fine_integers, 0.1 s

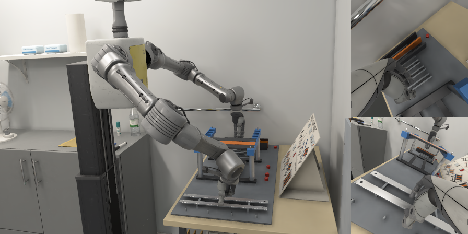R 463 -162 38, -20 2 -98, 10 99 0, 18, tips 16 26 122, 17 75 124, 7 47 81, -11 44 71. L 520 441 120, -6 -55 -84, -11 -83 55, 16, tips 16 -35 134, 25 -66 135, 6 -67 136, -11 -67 131. Base. Camera 578 -1435 687, -21 95 -23, 98 20 -6
46318,-16203,3751,-1532,-29303,-187,1840,1571,2645,12230,1734,7541,12364,663,4670,8062,-1087,4364,7141,51974,44149,12006,25543,-1616,-287,1583,1594,-3471,13423,2472,-6648,13523,601,-6701,13560,-1093,-6708,13084,0,0,0

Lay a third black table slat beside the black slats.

46325,-16194,3748,-1532,-29300,-195,1868,1535,2627,12234,1732,7555,12369,663,4673,8075,-1089,4321,7145,53161,49343,10363,28506,-1689,-107,1549,1558,-3463,13422,2469,-6579,13523,599,-6697,13563,-1091,-6708,13080,-2,-5,0
